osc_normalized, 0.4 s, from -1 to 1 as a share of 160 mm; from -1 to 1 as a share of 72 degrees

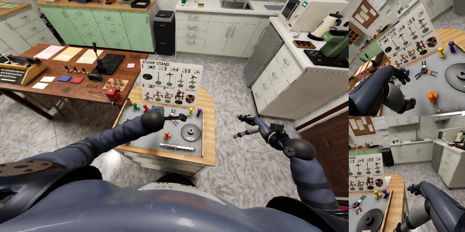R 425 -263 210, 21 63 -75, 95 -31 0, 96, tips 15 -12 123, 21 106 124, 4 106 125, -13 107 122, -28 104 102. L 405 117 199, 2 1 -100, -97 -24 -2, 44, tips 15 -17 124, 24 -76 125, 6 -76 125, -10 -41 66, -21 -39 60. Base. Head 8 57. Camera 119 10 716, 54 8 -84, 14 -99 0

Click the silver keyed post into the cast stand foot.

[0.000, 0.000, 0.000, 0.000, 0.000, 0.000, -1.00, 0.000, 0.000, 0.000, 0.000, 0.000, 0.000, 0.000, 0.000, 0.000, 0.000, 0.000, 0.000, 0.000, 0.000, 0.000, -0.183, -0.165, -0.330, 0.195, 0.039, -0.101, 0.10, 0.000, 0.000, 0.000, 0.000, 0.000, 0.000, 0.000, 0.000, 0.000, 0.000, 0.000, 0.000, 0.000, 0.000, 0.000, 0.000, 0.000, 0.000, 0.000, 0.000]
